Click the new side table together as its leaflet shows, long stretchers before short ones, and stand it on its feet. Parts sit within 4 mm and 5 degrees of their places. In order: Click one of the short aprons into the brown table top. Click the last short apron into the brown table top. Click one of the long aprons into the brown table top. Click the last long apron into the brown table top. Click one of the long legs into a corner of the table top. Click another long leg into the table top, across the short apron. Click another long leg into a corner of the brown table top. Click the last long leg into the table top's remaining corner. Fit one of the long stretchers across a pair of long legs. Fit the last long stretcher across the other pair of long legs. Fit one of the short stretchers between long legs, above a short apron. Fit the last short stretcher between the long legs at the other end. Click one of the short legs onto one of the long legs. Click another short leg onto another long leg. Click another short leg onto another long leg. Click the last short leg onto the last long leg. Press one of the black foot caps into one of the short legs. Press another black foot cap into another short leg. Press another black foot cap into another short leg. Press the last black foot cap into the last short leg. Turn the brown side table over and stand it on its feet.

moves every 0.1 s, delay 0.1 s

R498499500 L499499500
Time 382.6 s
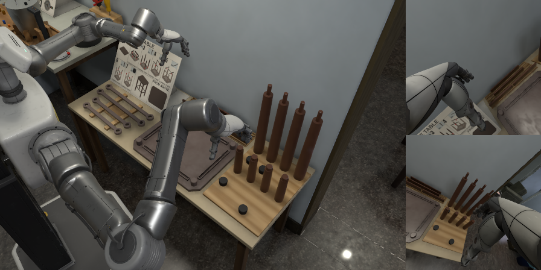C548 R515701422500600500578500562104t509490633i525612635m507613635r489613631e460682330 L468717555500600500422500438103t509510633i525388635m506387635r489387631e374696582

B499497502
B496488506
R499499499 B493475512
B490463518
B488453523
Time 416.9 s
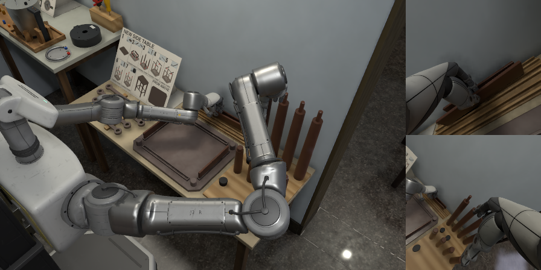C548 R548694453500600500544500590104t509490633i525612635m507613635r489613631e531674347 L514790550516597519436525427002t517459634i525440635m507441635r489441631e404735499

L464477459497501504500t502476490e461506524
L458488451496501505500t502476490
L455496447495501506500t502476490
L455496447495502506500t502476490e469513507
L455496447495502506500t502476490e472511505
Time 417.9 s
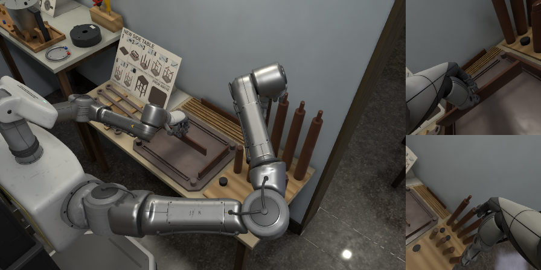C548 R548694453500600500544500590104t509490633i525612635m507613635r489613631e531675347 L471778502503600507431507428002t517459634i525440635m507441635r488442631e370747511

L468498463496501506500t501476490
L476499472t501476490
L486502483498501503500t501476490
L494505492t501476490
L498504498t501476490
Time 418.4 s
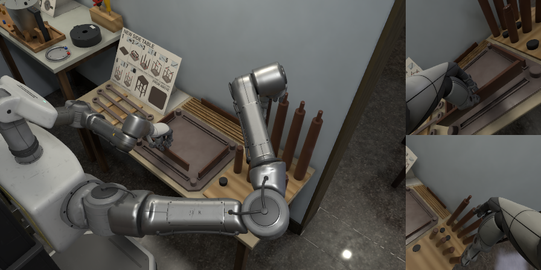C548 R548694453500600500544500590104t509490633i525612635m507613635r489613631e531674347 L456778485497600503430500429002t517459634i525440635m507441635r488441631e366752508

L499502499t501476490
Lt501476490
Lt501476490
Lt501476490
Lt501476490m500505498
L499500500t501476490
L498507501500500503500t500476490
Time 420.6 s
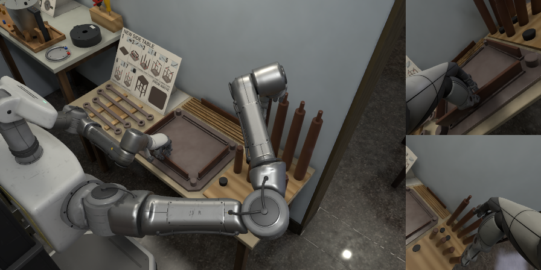C548 R548694453500600500544500590104t509490633i525612635m507613635r489613631e531675347 L456790483502599510429509430002t517459634i525440635m506441635r489442631e362757505

L497508501498500497500t499476490
L497510501t499476490
L498510501t499476490
L498512501499500500500t499477490r500503499
L498512501t503476489m500506497r500502499
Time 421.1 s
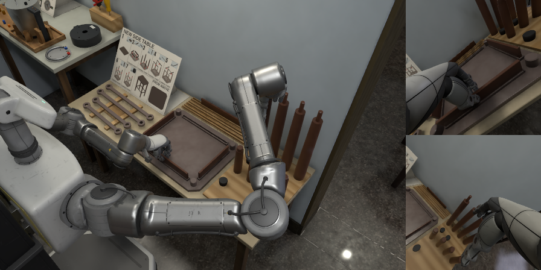C548 R548693452500600500544500590104t509490633i525612635m507613635r489613631e531675347 L455792483506599508429510430002t517459634i525440635m506441635r489442631e358759505

Lt503476490
L498511500t503476490
Lt503476491
L498510500t502476491
L498505500t502476491e500498501
L499500500500500500500t503476490e501497502
L499498500t503476490
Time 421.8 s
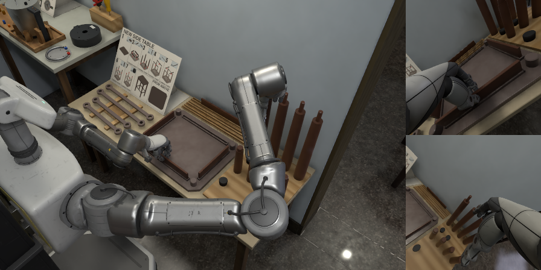C548 R548694453500600500544500590104t509490633i525612635m507613635r489613631e531675347 L455792484506600507429510430002t517459634i525440635m507441634r489441631e357759505

L499496500t503476490
Lt503476490
Lt503476490
Lt503476490
Lt503476490
Lt502481493i498510496m499505498r500502499
L499499500t501494498i499503499m500502499r500501500
Lt500501500i500499500m500499500r500499500
hold
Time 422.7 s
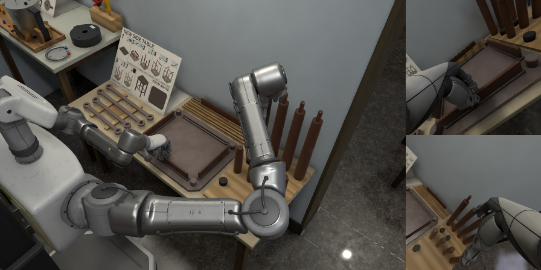C548 R548694453500600500544500590104t509490633i525612635m507613635r489613631e531674347 L455792484507600507429510430003t517460634i525440635m507440635r489441631e357759505

L499496500i500499500m500499500r500499500
L499486500t500500499r500499500
L501477502
L512476514e513485510
L525480529499499500500t500500501m500499500r500498500e518480513
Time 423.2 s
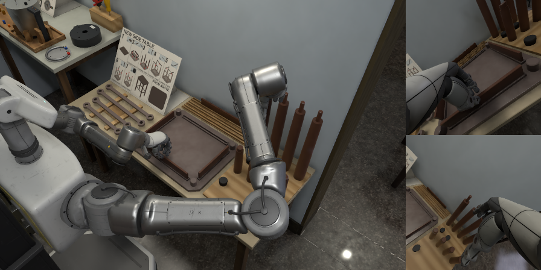C548 R548694453500600500544500590104t509490633i525612635m507613635r489613631e531674347 L455787484507599507429510430006t517461633i525438636m507439635r489439631e358757506

L536489542499498501500i500499500e521479512
L541497549e523481509
L543500552499498500500r500499500e525481506
L543501552m500499500e528482504
L544500552500498499500e532481501
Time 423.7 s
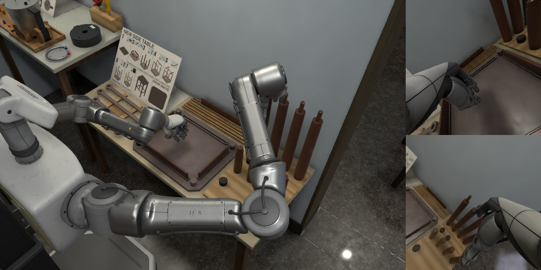C548 R548694453500600500544500590104t509490633i525612635m507613635r489613631e531674347 L474782505504600506431507428007t517461634i525437636m507438635r489437631e370747511

L544500553500498499500
L544500553500498499500
L543502552500498499500
L540507548500499499500
L535514542501499499500e548482477
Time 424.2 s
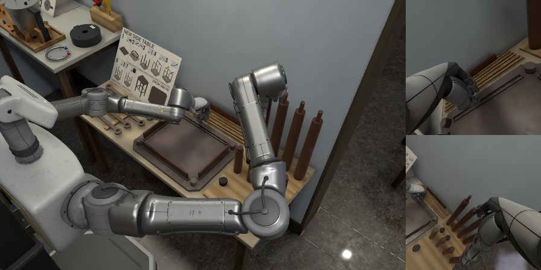C548 R548694453500600500544500590104t509490633i525612635m507613635r489613631e531674347 L499783532503600503433504426007t517461634i525437636m507437635r489437631e390736509

L523520529
L511522516
L503519507
L500512503
L499506500
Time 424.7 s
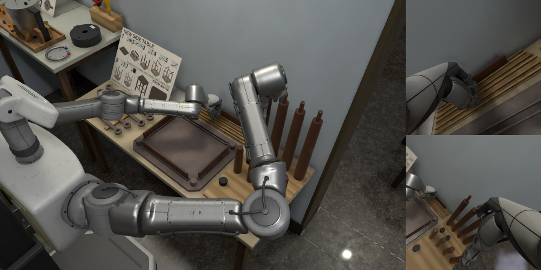C548 R548694453500600500544500590104t509490633i525612635m507613635r489613631e531674347 L510793546503600503434504425007t517461634i525437636m507437635r489437631e407732499

hold
hold
L498499500
L498500500
L499506500499499500500
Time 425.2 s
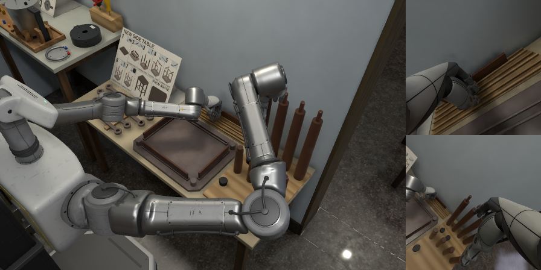C548 R548694453500600500544500590104t509490633i525612635m507613635r489613631e531674347 L511795546503600504434505425007t517461634i525437636m507437635r489437631e407732498

L499513500
L499512499500499500500
L498508500
L496504497
L494505494
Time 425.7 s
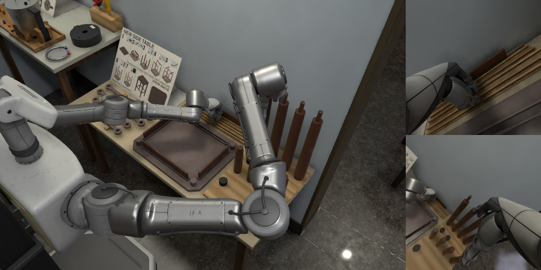C548 R548693453500600500544500590104t509490633i525612635m507613635r489613631e531674347 L511799546503600503435505424008t517461634i525437636m507437635r489437631e410733494

L492505492t500502500
L491504490t499505501
L490503489t498508502
L490503489t499503501
L491502491t500500501i500502499
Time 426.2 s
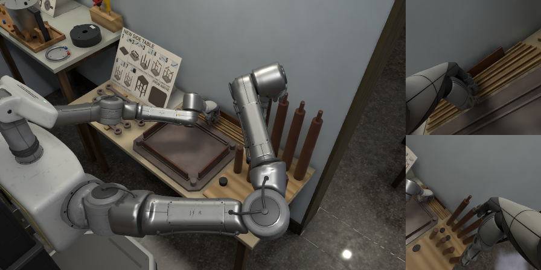C548 R548694453500600500544500590104t509490633i525612635m507613635r489613631e531674347 L507800542503600504435506424008t517461634i525436636m507437635r489437631e404737498

L493502493t499503501i500503499m499501501
Lt499506501
Lt498508502
L497502498t498510502i499504499m500499501
Lt498511503
Lt498512503i499505499m500498501
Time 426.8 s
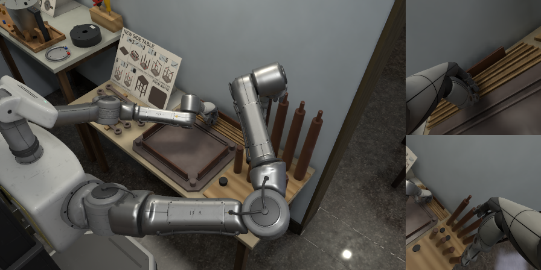C548 R548694453500600500544500590104t509490633i525612635m507613635r489613631e531674347 L506800541503600504435505424002t518456633i525436636m506439635r489437631e401739499

Lt497514503i499502499m500495501r500498500
L497498499t497519502i499498499m501491501r500494500
L497494499t496523502i499494499m501487501r500492500
L498486499t497520500i500494499e499493505
L500478500501500499500t498513500i501495500m500498499e499490507
